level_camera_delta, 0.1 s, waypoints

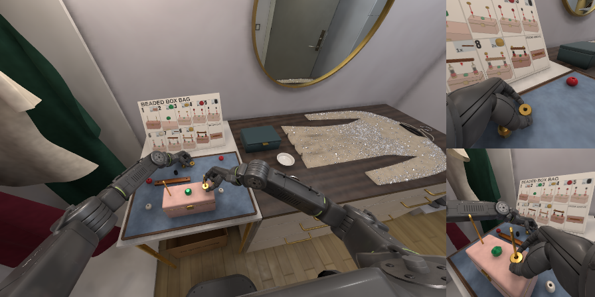R -61 485 294, -65 69 -31, -43 0 90, 12, tips 13 22 105, 13 56 105, 5 37 55, -8 35 49, -18 34 45. L -167 604 500, 63 78 -1, 0 -1 -100, 14, tips 13 -19 105, 12 -57 105, 6 -36 62, -8 -34 55, -18 -32 50. Base. Camera 1464, 0 71 71, 100 0 0

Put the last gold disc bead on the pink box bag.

R500518501500500499503t500498500i500502500m500501500r499500499l501501499 L500501500500500501487t500495499i501503500m500500500r500500499l501500499 B500500500
